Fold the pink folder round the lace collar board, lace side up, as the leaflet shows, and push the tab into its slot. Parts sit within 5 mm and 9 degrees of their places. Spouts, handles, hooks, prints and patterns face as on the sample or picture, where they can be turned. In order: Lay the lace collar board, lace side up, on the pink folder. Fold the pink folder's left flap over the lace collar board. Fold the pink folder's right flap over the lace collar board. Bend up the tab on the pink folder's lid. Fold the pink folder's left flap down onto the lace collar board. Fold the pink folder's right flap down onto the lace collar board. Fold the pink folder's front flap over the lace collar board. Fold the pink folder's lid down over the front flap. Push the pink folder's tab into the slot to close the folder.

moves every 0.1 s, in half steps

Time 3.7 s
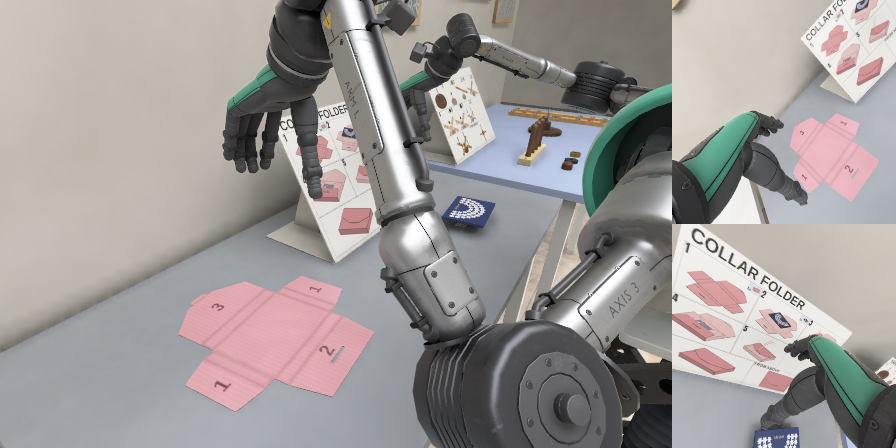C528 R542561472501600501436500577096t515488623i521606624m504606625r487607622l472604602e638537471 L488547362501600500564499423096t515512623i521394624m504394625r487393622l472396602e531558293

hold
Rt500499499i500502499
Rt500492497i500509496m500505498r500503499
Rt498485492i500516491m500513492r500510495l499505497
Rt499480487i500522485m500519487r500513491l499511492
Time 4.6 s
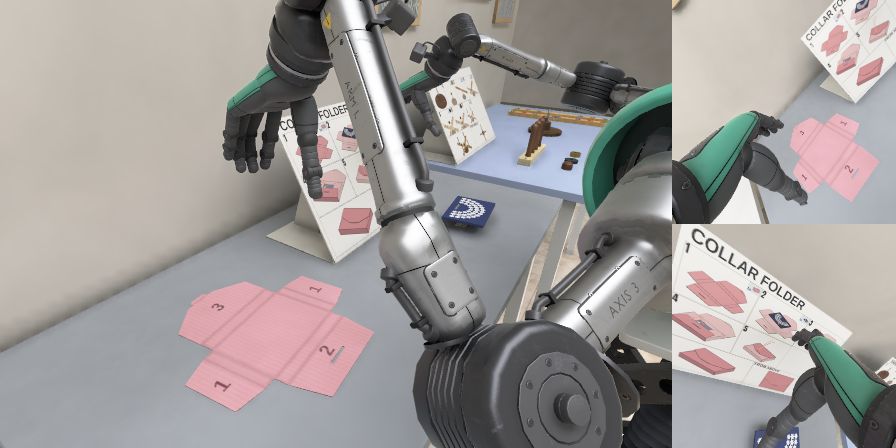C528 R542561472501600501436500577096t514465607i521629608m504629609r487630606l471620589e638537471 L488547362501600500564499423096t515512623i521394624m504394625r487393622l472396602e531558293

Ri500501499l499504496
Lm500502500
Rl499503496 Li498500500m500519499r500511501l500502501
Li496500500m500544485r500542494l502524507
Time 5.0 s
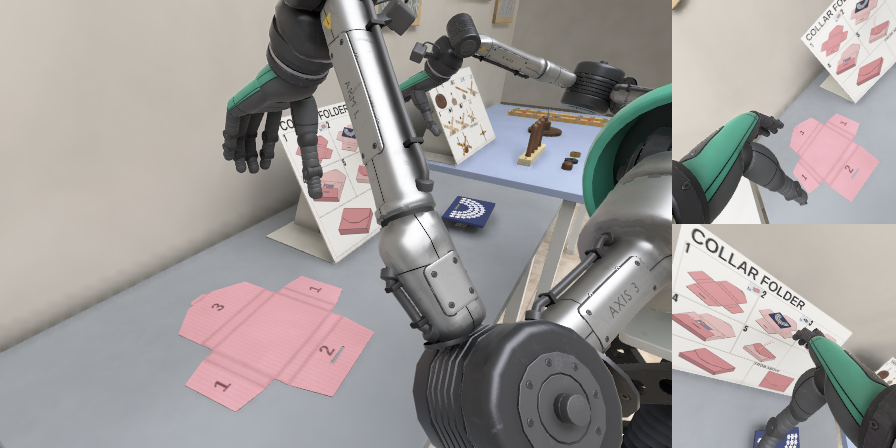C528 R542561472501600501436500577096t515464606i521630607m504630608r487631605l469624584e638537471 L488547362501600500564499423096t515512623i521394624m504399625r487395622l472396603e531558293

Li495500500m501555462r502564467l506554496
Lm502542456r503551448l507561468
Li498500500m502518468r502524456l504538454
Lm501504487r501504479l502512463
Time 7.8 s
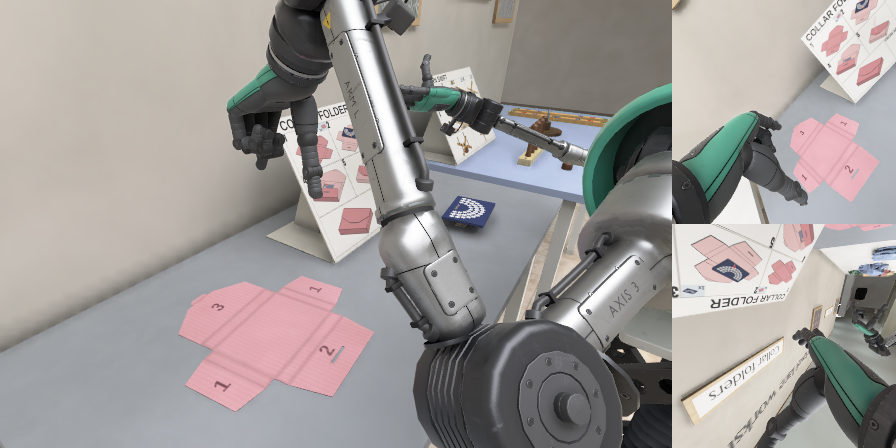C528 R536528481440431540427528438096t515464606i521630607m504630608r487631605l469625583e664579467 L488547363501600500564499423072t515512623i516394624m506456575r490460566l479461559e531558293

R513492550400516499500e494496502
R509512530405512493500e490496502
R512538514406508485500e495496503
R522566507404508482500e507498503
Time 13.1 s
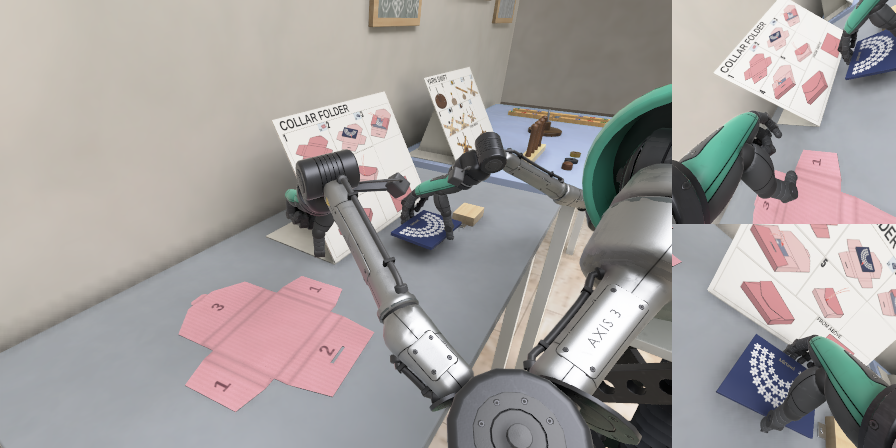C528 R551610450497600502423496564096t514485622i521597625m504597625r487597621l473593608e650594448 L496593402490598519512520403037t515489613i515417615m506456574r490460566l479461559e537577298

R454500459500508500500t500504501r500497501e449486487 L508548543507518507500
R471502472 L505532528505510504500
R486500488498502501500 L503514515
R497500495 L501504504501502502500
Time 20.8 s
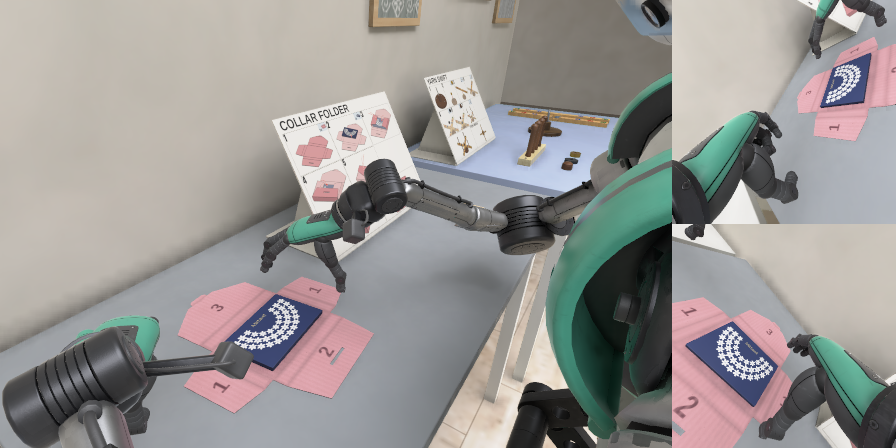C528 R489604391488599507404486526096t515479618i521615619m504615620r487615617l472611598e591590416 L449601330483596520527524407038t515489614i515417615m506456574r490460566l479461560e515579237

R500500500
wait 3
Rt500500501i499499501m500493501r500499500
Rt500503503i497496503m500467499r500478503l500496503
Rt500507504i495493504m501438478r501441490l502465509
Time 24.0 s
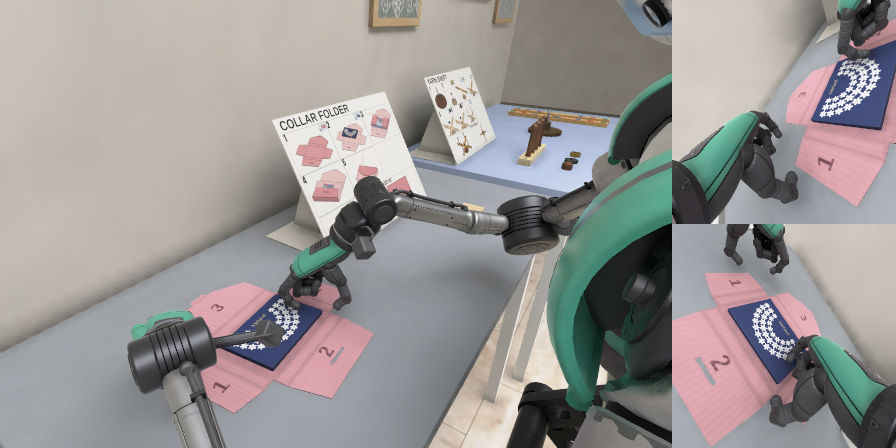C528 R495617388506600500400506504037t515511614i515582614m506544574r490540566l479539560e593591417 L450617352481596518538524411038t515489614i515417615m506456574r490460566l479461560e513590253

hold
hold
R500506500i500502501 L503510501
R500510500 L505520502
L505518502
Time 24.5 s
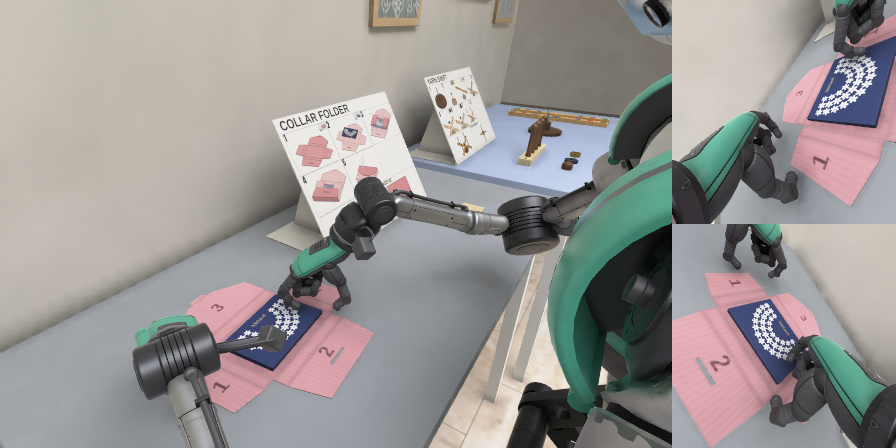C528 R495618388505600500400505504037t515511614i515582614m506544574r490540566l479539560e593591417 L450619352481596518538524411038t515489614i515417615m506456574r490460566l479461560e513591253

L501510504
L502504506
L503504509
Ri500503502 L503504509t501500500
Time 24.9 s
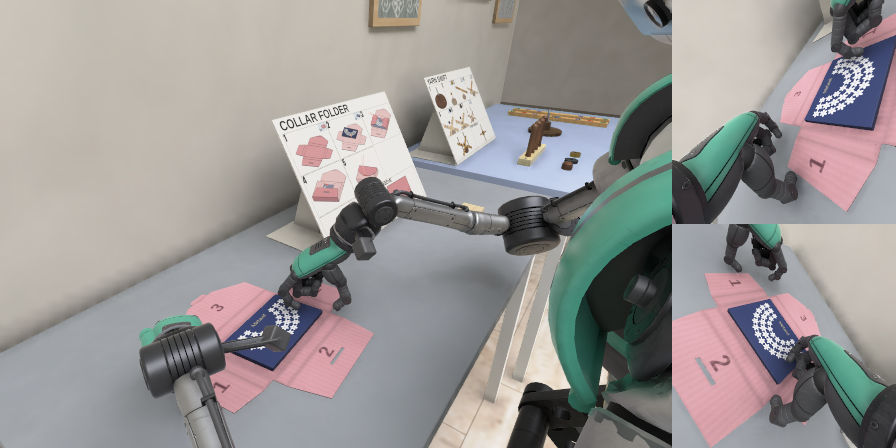C528 R495618388505600500400505504037t515511614i515582614m506544574r490540566l479539560e593591417 L451620353480596518538524411037t514489613i515417615m506456574r490460566l479461560e514591254

L503504508
L502502506
Lt503501501
Ri500504502
hold
Lt504500500
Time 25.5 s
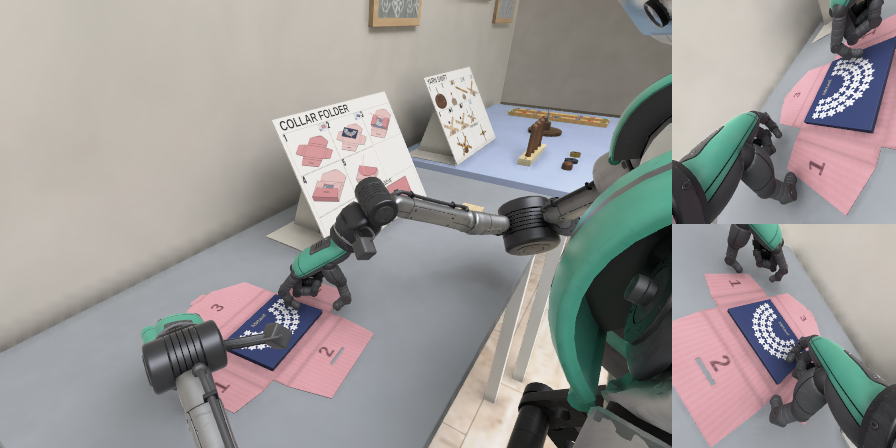C528 R495617388505600500400505504037t515511614i515582614m506544574r490540566l479539560e593591417 L451620354480596518538524410038t513490614i515417615m506456574r490460566l479461560e514592254

L501500504t505500500
L503494503500500500500
Ri500505502 L504480505496500501500
R502510499 L505466509491498503500t506499500
L511454517488498507500
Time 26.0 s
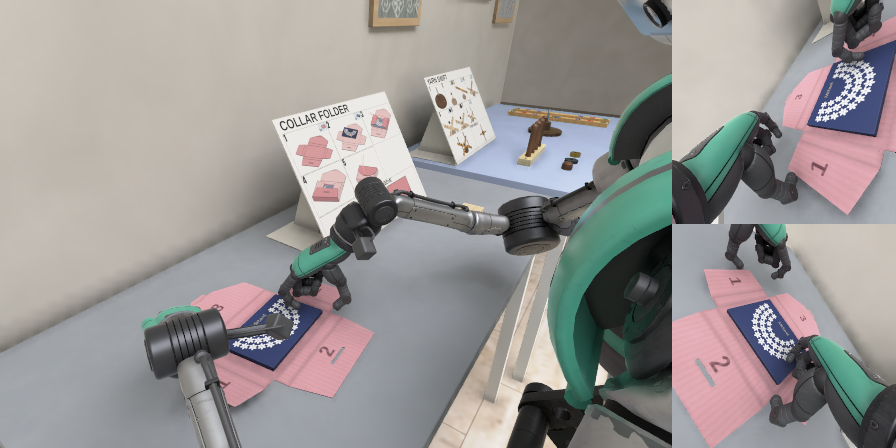C528 R495617388505600500400505505037t515511614i515582614m506544574r490540566l479539560e593591417 L452616354479597514537521410039t514490614i515417615m506456574r490460566l479461560e512591255

Ri500506501 L517446530486498507500t505499499
L522448543488496507500
L525456551489496504500t503499499
L530470559496498499500
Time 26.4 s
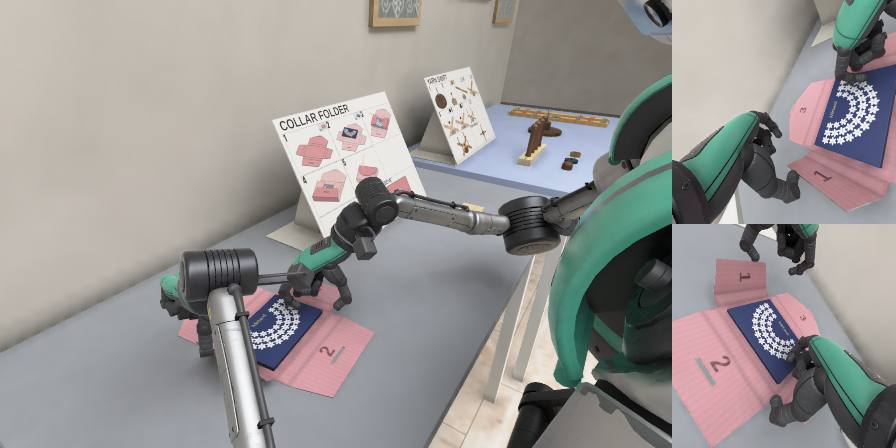C528 R495618388505600500400505505037t515511614i515582614m506544574r490540566l479539560e593591417 L456605362474597505538514409038t518489613i515417615m506456574r490460566l479461560e506590265

Ri500506502 L532484565504500494500t501499500
L533508567512502491500
L529522557514502491500t499500500
L507508514502500499500t498500500
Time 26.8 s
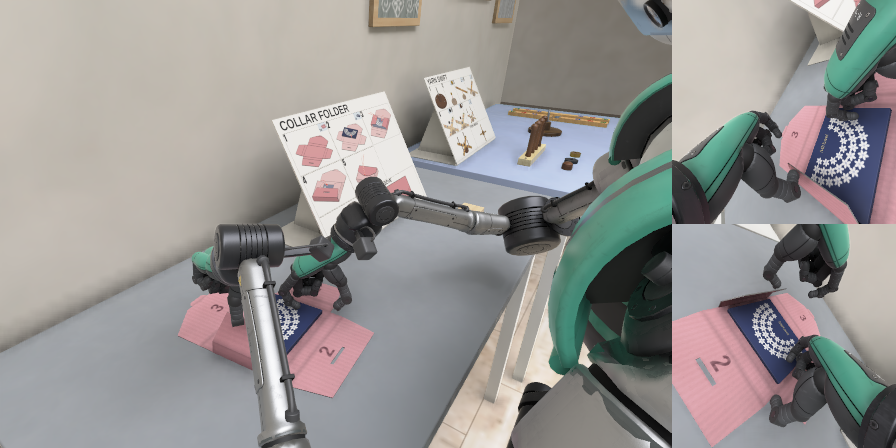C528 R495617388505600500400505504037t515511614i515583614m506544574r490540566l479539560e593591417 L463606376479597510538518409037t518489613i515417615m506456574r490460566l479461560e507593275

L482486468489498510500
L469486443482498515500t498500501
L468500441480498516500
L478516463487498511500
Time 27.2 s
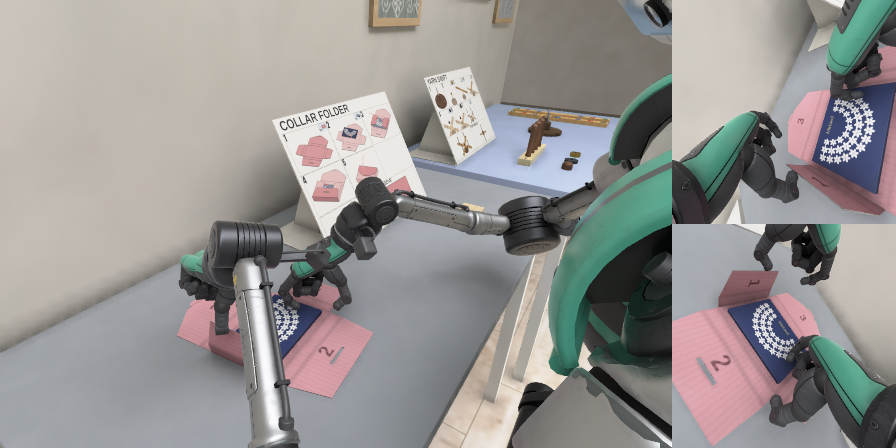C528 R495617388505600500400505504038t515511614i515583614m506544574r490540566l479539560e593591417 L458604366470595500538511408037t516489614i515417615m506456574r490460566l479461560e505590269

L494524489494500506500t499500500
L501526504501502502500
L503522508506506498500
L508506516514512491500
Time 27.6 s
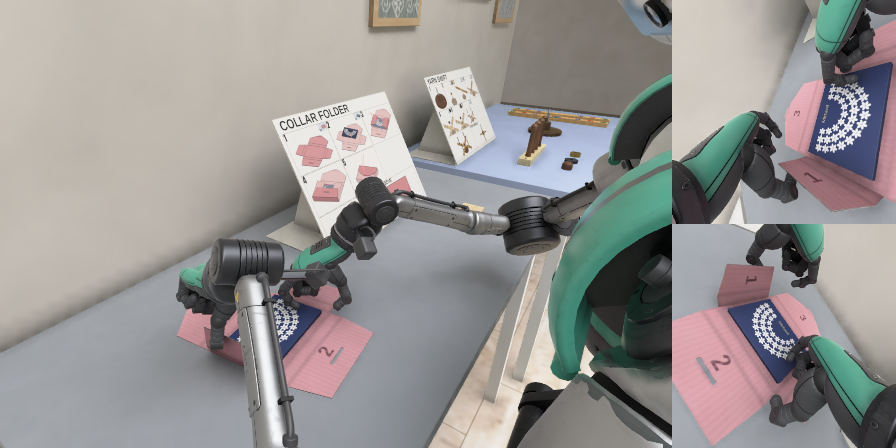C528 R495617388505600500400505504038t515511614i515583614m506544574r490540566l479539560e593591417 L458609365468595500536512407037t515489614i515417615m506456574r490460566l479461560e506591267

L511492526521520488500
L517490534523526487500
Ri500504501 L520496537522530490500
L519506540520534491500
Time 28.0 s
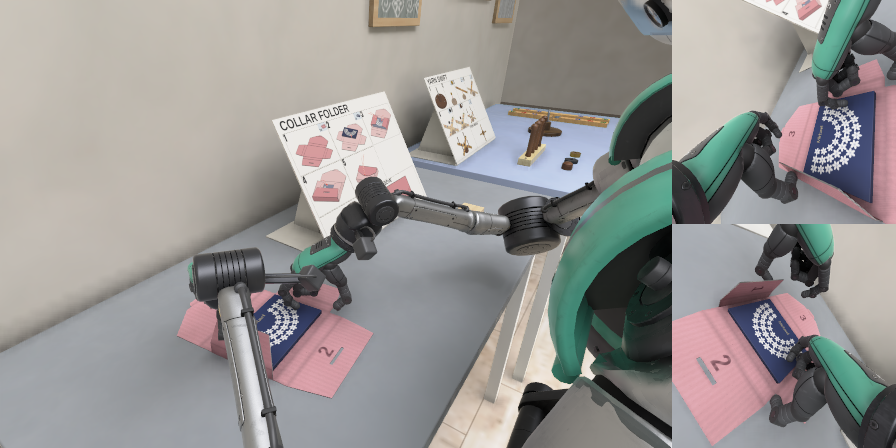C528 R495617388505600500400505504038t515511614i515584614m506544574r490540566l479539560e593591417 L462608372478596519521524405038t514489614i515417615m506456574r490460566l479461560e507591266

L517518536517534489500t501500500
L517528530513532489500
L515532522509528490500
L509522512506518494500
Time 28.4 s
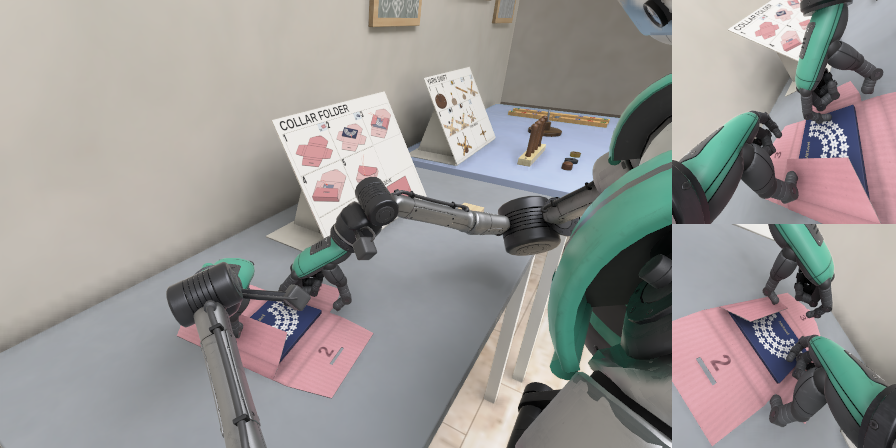C528 R495617388505600500400505504038t515511614i515584614m506544574r490540566l479539560e593591417 L466612379491594533500533405038t515489614i515417615m506456574r490460566l479461560e506591269

hold
hold
Ri500503502
hold
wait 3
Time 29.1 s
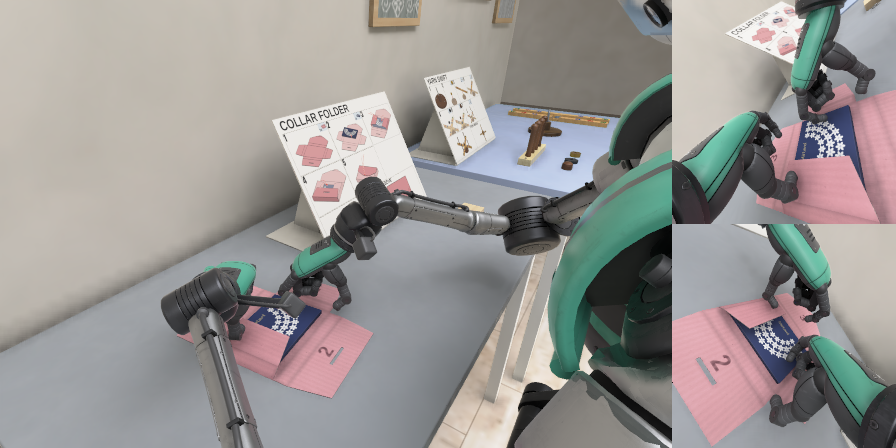C528 R495617388505600500400505504037t515511614i515583614m506544574r490540566l479539560e593591417 L467613380493594534498534406037t515489613i515417615m506456574r490460566l479461560e506592269

L499502503
hold
hold
Lt501501500
hold
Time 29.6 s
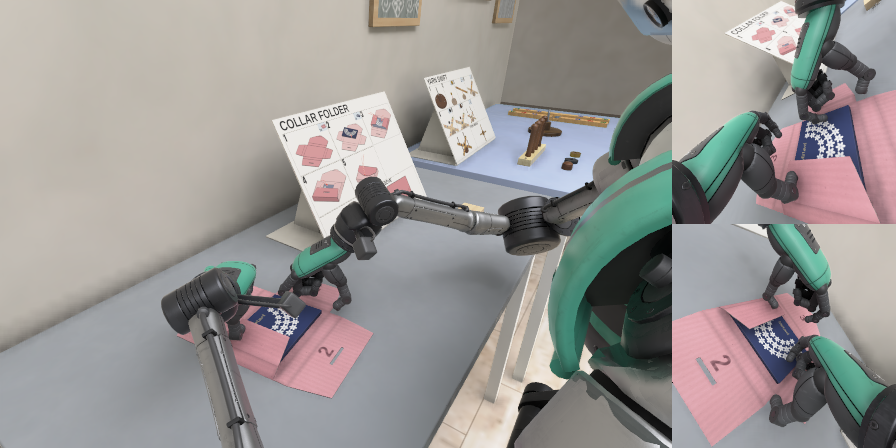C528 R495617388505600500400505504037t515511614i515583614m506544574r490540566l479539560e593591417 L467613380493594534498534406038t515489613i515417615m506456574r490460566l479461560e506592270

L497500499500498500500
L496490495494486506500
L491478488487474511500
Ri499503501 L484470480483470512500t500500499e499498496
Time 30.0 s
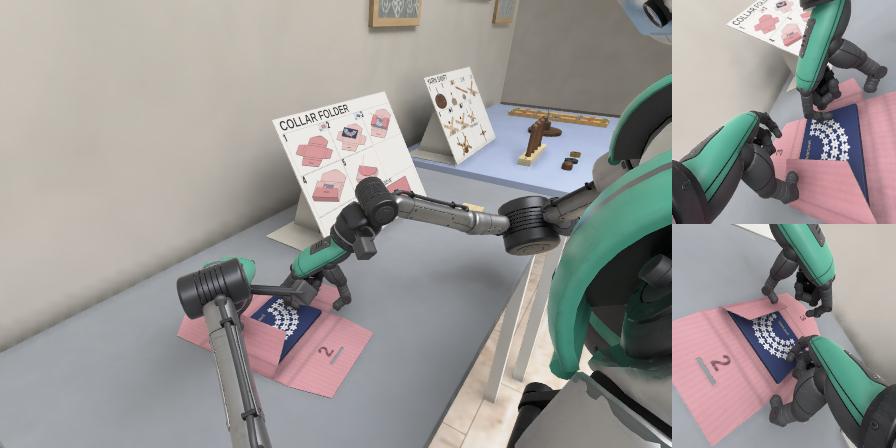C528 R495617388505600500400505504037t515511614i515583615m506544574r490540566l479539560e593591417 L465610378484595526508528404038t516490613i515417615m506456574r490460566l479461560e506591268

L480468473481468513500t499500500
L476472464481468511500
L474480456481468511500
L472494451480468509500
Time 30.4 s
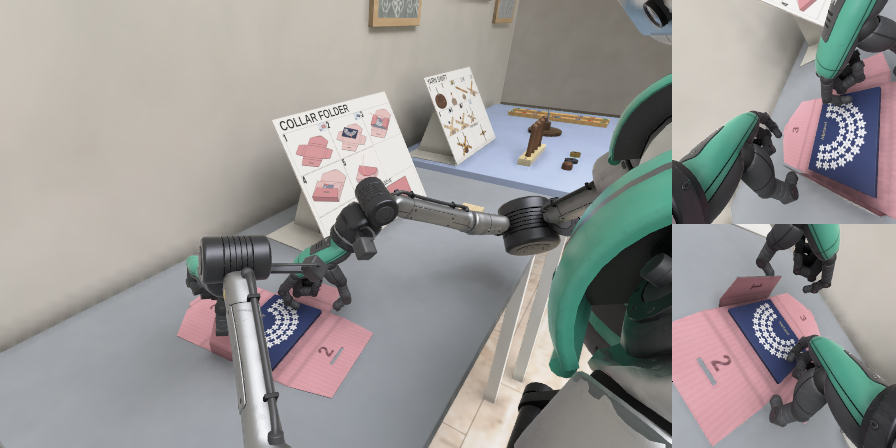C528 R495617388505600500400505504037t515511614i514583614m506544574r490540566l479539560e593591417 L459605369472596508529516406038t515490613i515417615m506456574r490460566l479461560e505590268

Ri500503501 L472504453481470507500
L480506469487482505500
hold
hold
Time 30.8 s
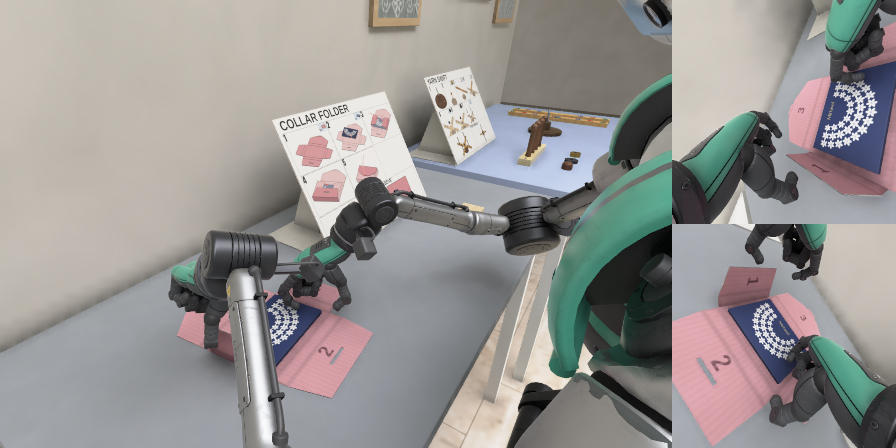C528 R495618388505600500400505504037t515511614i515583614m506544574r490540566l479539560e593591417 L456606363469595497539510408038t515490613i515417615m506456574r490460566l479461560e505589266

Ri501502501 L501502502500500500500
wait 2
Ri500502502
hold
L499500503497500499500
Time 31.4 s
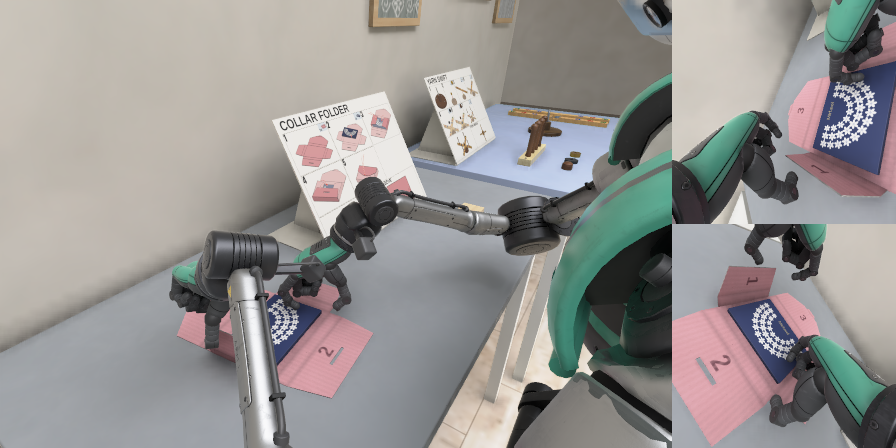C528 R495617388505600500400505504037t515511614i515583614m506544574r490540566l479539560e593591417 L456606363469595497539510408038t515490613i515417615m506456574r490460566l479461560e505589266

L502498510486502497500
L503496520473504495500
L506498521468504495500
L508502521470502494500
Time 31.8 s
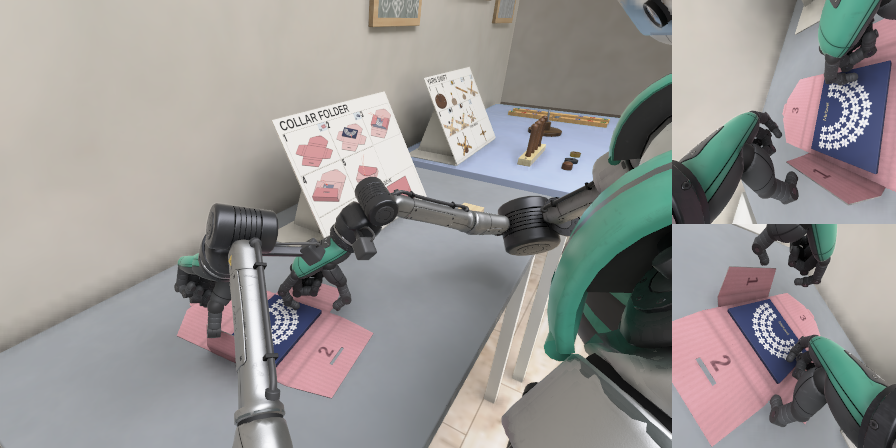C528 R495617388505600500400505504037t515511614i515583614m506544574r490540566l479539560e593591417 L457606366472594483537494407038t515490613i515417615m506456574r490460566l479461560e500587276

L505502515480502497500
L503502509489502500500
L501504504496500499500
hold
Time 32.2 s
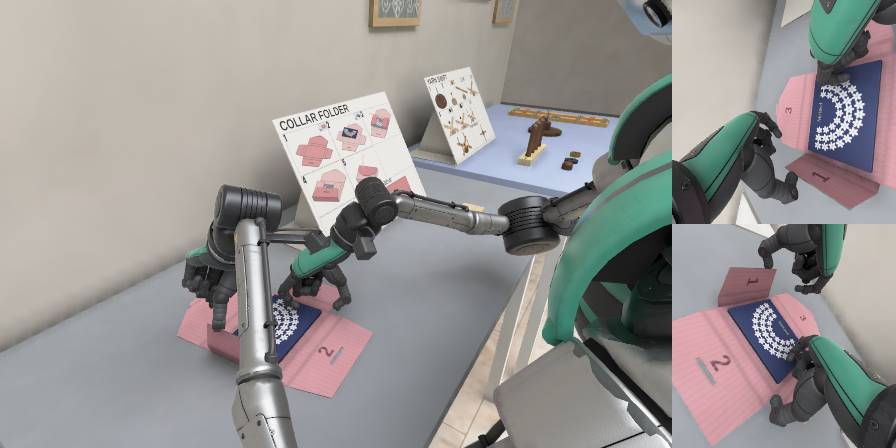C528 R495617388505600500400505504037t515511614i515583614m506544574r490540566l479539560e593591417 L458606367473592473536484408038t515490613i515417615m506456574r490460566l479461560e498585282

L498508501t501499500
L497516499
L497522499
L498526501
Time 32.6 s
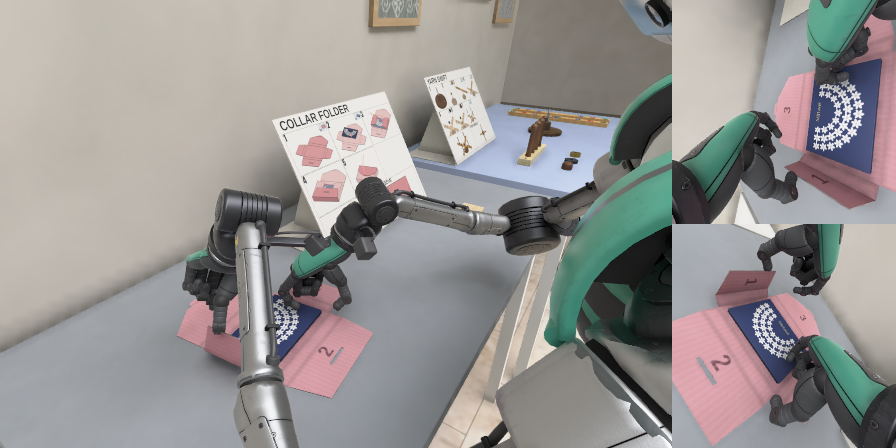C528 R495617388505600500400505504038t515511614i515583614m506544574r490540566l479539560e593591417 L458608367473592473536484408038t514489613i515417615m506456574r490460566l479461560e499586281

L500522506
L503516509
Ri500502501 L503510508
hold
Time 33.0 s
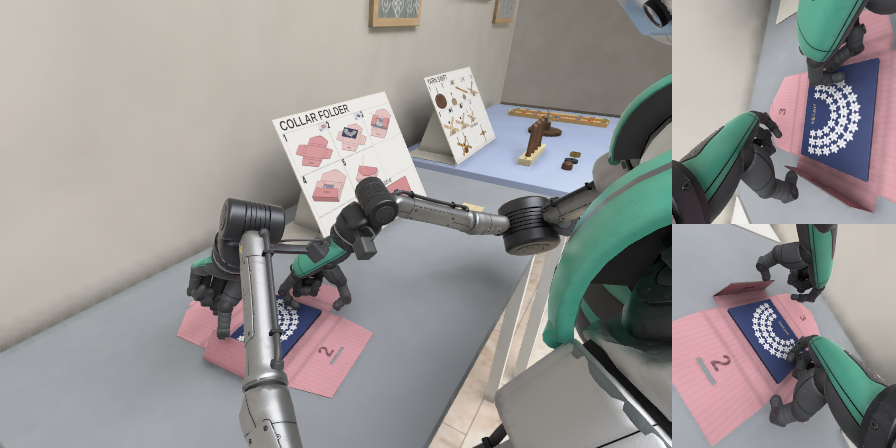C528 R495617388505600500400505504037t515511614i515583614m506544574r490540566l479539560e593591417 L459611369473592473536484408037t515489613i515417615m506456574r490460566l479461560e500587282

hold
hold
hold
L500502500504504499500t501501501
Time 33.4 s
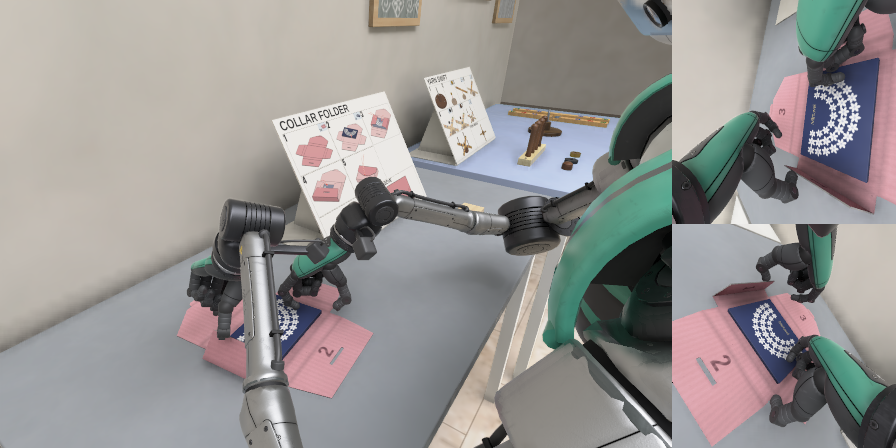C528 R495617388505600500400505504037t515511614i515583614m506544574r490540566l479539560e593591417 L459611369473593474536484408037t515489613i515417615m506456574r490460566l479461560e500587282

L503504503508508497500
Ri500501501 L507502508516514496500
L511498517523520494500t499500500
L515494522527522492500
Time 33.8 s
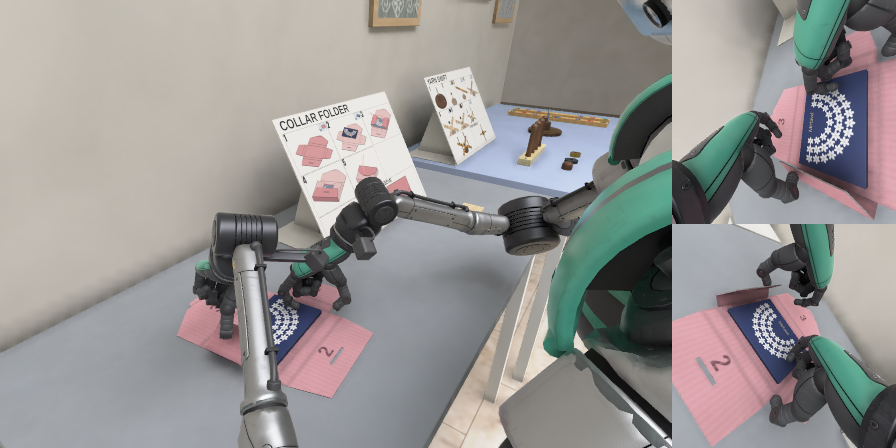C528 R495617388505600500400505504037t515511614i515583614m506544574r490540566l479539560e593591417 L461611372474596489524495403038t515490614i515417615m506456574r490460566l479461560e501588278

L515496524529522492500
L515500524529522492500
L515506522528520490500
L511512517528520488500
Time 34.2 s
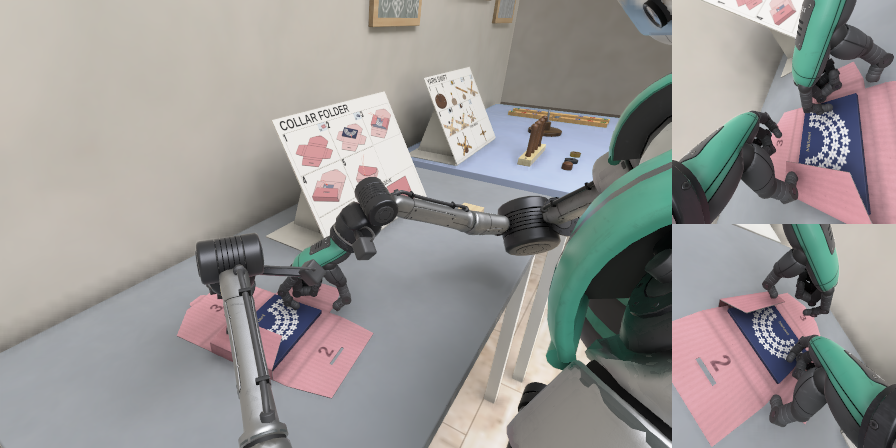C528 R495617388505600500400505504037t515511614i515583614m506544574r490540566l479539560e593591417 L465612378481597513509515402038t515490614i515417615m506456574r490460566l479461560e504591274

L507512512528520488500
L505510507528518488500
Ri500502502 L503510503526516489500
L500506500516510492500t501499499
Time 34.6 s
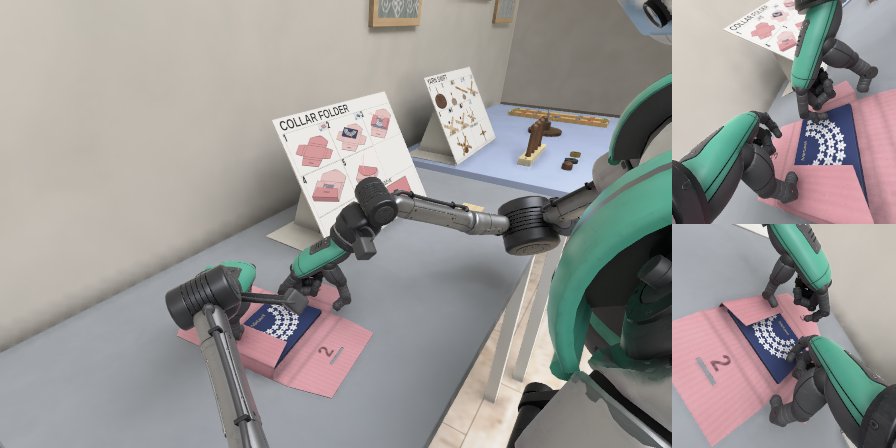C528 R495617388505600500400505504037t515511614i515583614m506544574r490540566l479539560e593591417 L466614379492594533499533406038t515490614i515417615m506456574r490460566l479461560e507593270

L498502501
hold
hold
hold
L497506497489500500500t500501501
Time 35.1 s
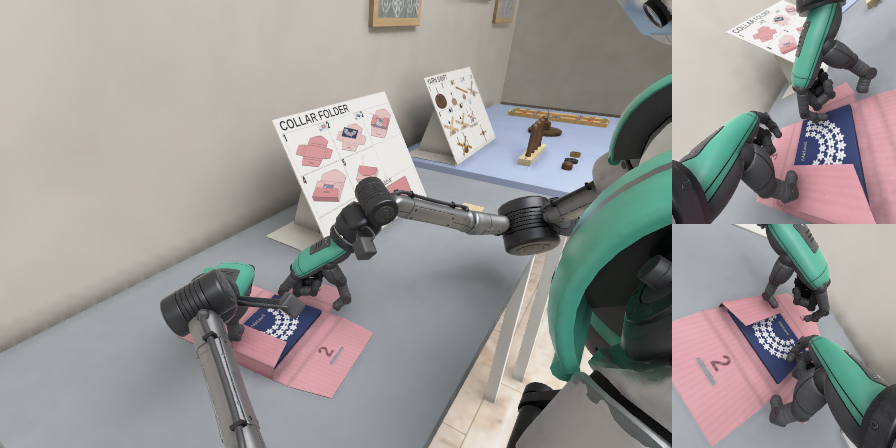C528 R495617388505600500400505504037t515511614i515583614m506544574r490540566l479539560e593591417 L466614380493594534499534406037t515489613i515417615m506456574r490460566l479461560e507593270

L492510495481498500500
L488512491477498500500
L490514489478498499500
Ri500502501 L488508485487498500500
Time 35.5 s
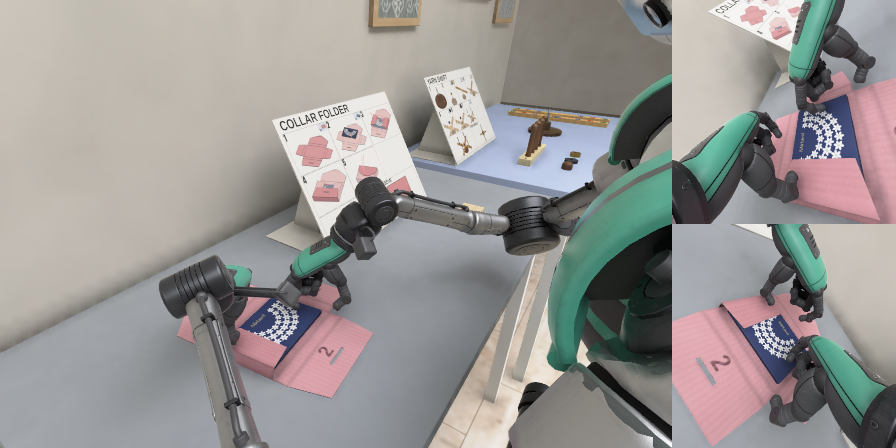C528 R495617388505600500400505504037t515511614i515583615m506544574r490540566l479539560e593591417 L464616377493598520500520402037t516488613i515417615m506456574r490460566l479461560e504590273

L490504484494500500500t499501500
L491502482t499502500
L492502484t499503500
L490504484
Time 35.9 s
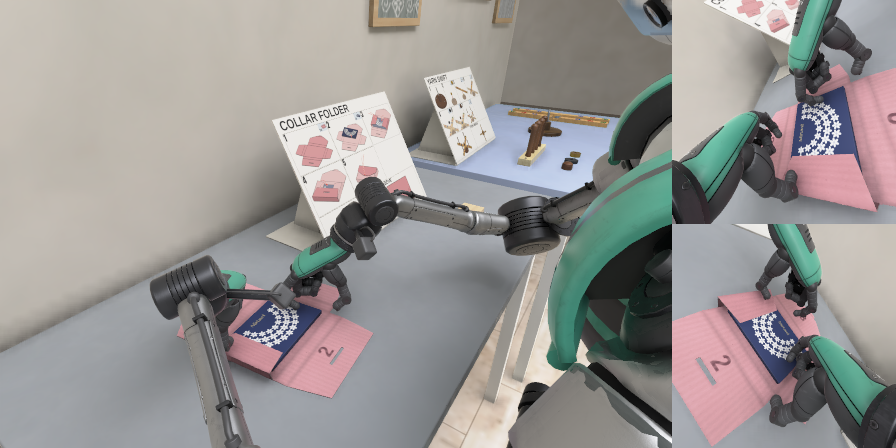C528 R495617388505600500400505504037t515511614i515583614m506544574r490540566l479539560e593591417 L463616374493598517500517401036t515488613i515417615m506456574r490460566l479461560e503589271

L490504484
L491504486t499503500
hold
L501500502502500499500
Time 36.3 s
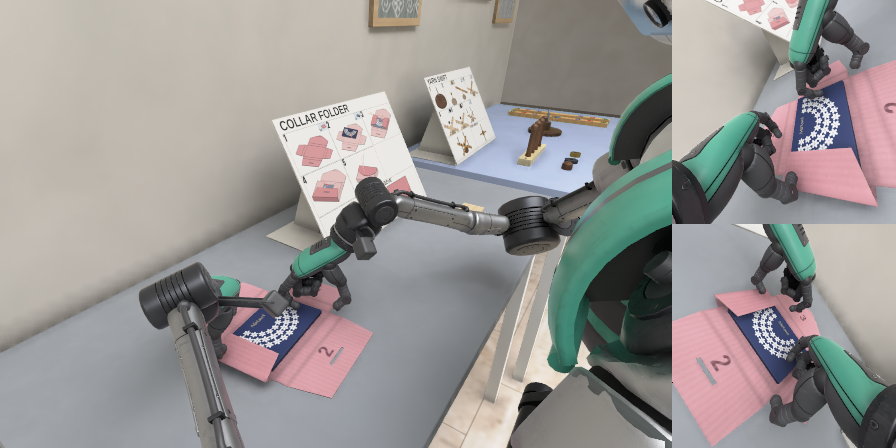C528 R495617388505600500400505504037t515511614i515583614m506544574r490540566l479539560e593591417 L461617371493598517500517401038t515490613i515417615m506456574r490460566l479461560e504589269

L507494512506500500500
L513490523511500500500
L517490530517502500500t501500501
L518490532522502501500t501499501
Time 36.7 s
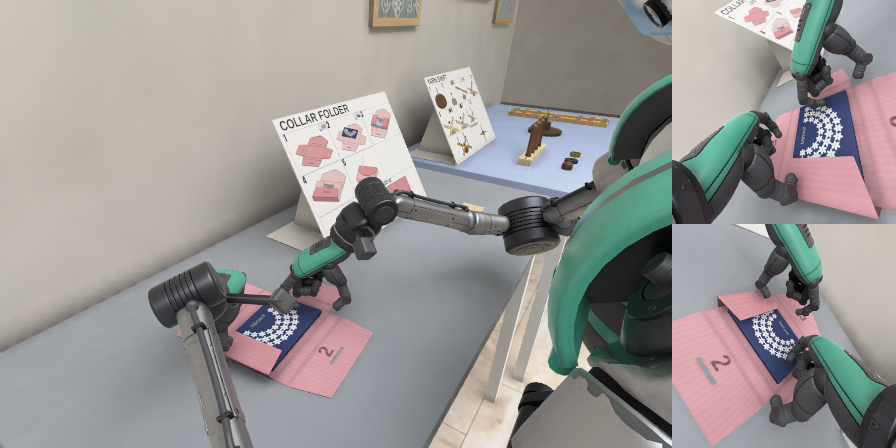C528 R495617388505600500400505504037t515511614i515583614m506544574r490540566l479539560e593591417 L464615375493597524500524403040t514491613i515417615m506456574r490460566l479461560e505591270

L517492528522502501500
L511494517t501499500
L503498508504500501500
hold
